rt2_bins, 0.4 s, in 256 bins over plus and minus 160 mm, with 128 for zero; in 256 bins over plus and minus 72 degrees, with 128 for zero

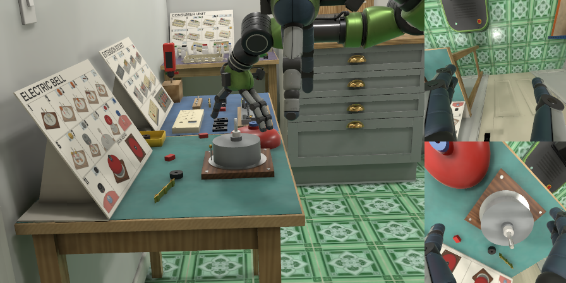R 491 -287 919, 0 0 -100, -69 72 0, 126, tips 0 -93 133, 12 91 135, -12 92 135. L 411 290 1114, 0 0 -100, 17 98 0, 126, tips 0 75 145, 12 -74 147, -12 -74 147. Base. Camera 479 930 1255, 6 -95 -30, -100 -5 -6

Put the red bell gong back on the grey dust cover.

0 111 64 119 128 128 128 0 128 128 128 128 128 128 128 128 128 128 128 128 128 128 128 0 128 128 128 128 128 128 128 128 128 128 128 128
